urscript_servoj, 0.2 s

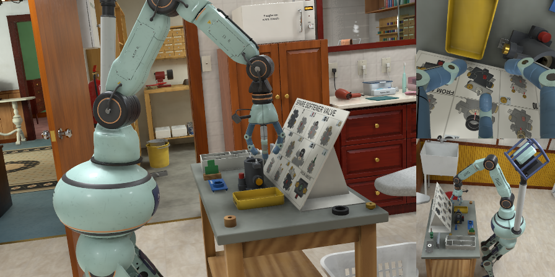R joints 21 19 111 6 44 -99, 408 -153 146, 0 2 -100, 26 96 2, 54, tips 0 -35 147, 30 18 147, -31 18 147. Torso joints 278. Base. Camera 99 -1384 449, 11 97 -19, 99 -13 -9
servoj([0.3631, 0.3288, 1.9363, 0.0962, 0.7626, -1.7357])
rq_move(158)
set_thumb([0.000, -0.035, 0.147])
set_index([0.030, 0.018, 0.147])
set_middle([-0.031, 0.018, 0.147])
set_torso([0.278])
set_base([0.000, 0.000, 0.0000])

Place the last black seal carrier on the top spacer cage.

servoj([0.4589, 0.3943, 1.8470, 0.1186, 0.7939, -1.9583])
rq_move(157)
set_index([0.031, 0.018, 0.146])
set_middle([-0.031, 0.018, 0.146])
set_base([0.000, 0.000, -0.0001])
